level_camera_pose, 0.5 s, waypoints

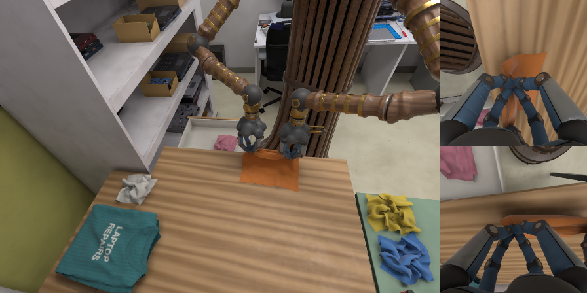R 55 817 704, -5 99 -14, 46 -10 -88, 0, tips 0 -7 178, 12 -1 173, 3 12 178, -11 -1 176. L 232 816 647, -5 99 -14, 52 -10 -85, 7, tips 0 14 174, 11 0 173, 1 -13 173, -12 0 173. Base. Camera 1699, -8 74 66, 99 11 0
R514704426495599486546490412000t500500500i500500500m500500500r500500500 L558704412495599486552490415007t500500500i500500500m500500500r500500500 B500500500

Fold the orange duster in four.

R515706431496599487546490412000t500527480i473501479m497462469r535502472 L559706416496599486552491415000t500481488i474500480m499527480r527501480
